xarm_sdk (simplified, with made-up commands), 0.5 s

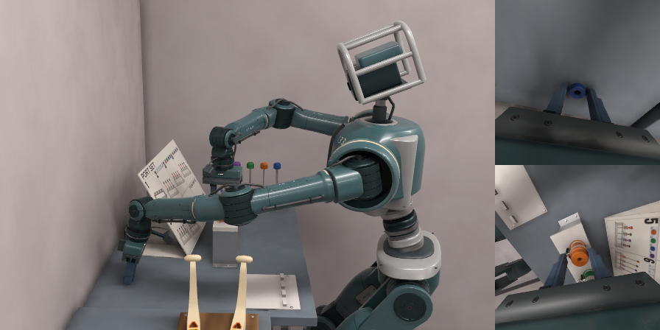R 454 94 933, -1 0 -100, 100 10 -1, 40. L 657 307 776, 21 5 -98, -27 96 -1, 39. Base. Camera -25 1522 1525, 26 -92 -29, -96 -28 2
right.set_servo_cartesian([454.4, 93.7, 932.5, -179.4, 0.2, 95.6])
right.set_gripper_position(311)
left.set_servo_cartesian([657.0, 307.1, 775.6, -179.2, 12.5, -164.0])
left.set_gripper_position(298)
base.move(0.0, 0.0, 0.0)

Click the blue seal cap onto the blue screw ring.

right.set_servo_cartesian([452.1, 71.1, 973.0, -179.4, 0.2, 92.3])
right.set_gripper_position(334)
left.set_servo_cartesian([657.2, 307.5, 775.5, -179.3, 12.7, -164.2])
left.set_gripper_position(143)
